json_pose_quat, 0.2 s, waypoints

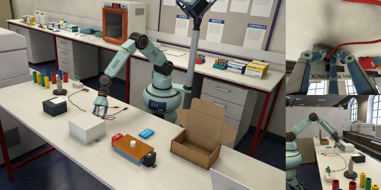R 610 -244 945, 52 5 -85, 34 90 26, 4, tips 0 -19 145, 4 3 147, -5 3 147. Base. Camera 1723 379 1697, -87 -27 -41, -32 95 5
{"arm": {"position": [0.610, -0.244, 0.945], "rotation": [0.256, 0.203, 0.941, 0.083], "gripper": 0.004, "thumb": [0.000, -0.019, 0.145], "index": [0.004, 0.003, 0.147], "middle": [-0.005, 0.003, 0.147]}, "base": [0.000, 0.000, 0.000]}

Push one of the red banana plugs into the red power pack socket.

{"arm": {"position": [0.610, -0.243, 0.945], "rotation": [0.255, 0.205, 0.941, 0.084], "gripper": 0.048, "thumb": [0.000, 0.013, 0.123], "index": [-0.037, -0.021, 0.099], "middle": [0.035, -0.020, 0.100]}}
